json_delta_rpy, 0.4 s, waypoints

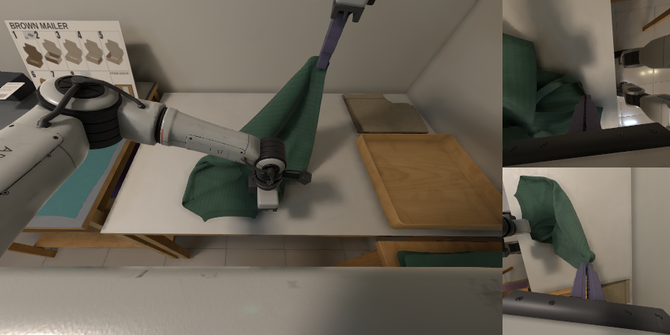R 602 -173 1137, 18 0 -98, 95 -26 17, 4. L 366 -38 809, 0 0 -100, -100 -1 0, 2. Base. Head 0 56. Camera 141 0 1361, 56 0 -83, 0 -100 0

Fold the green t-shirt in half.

{"right": {"position": {"x": 0.0, "y": -1.8, "z": 5.0}, "rotation": {"roll": 0.0, "pitch": -0.5, "yaw": 0.5}, "grip": 0.00}, "left": {"position": {"x": 2.8, "y": 4.1, "z": 29.0}, "rotation": {"roll": -0.1, "pitch": -0.1, "yaw": 0.7}, "grip": 0.00}, "head": {"pan": 0.1, "tilt": -0.1}}
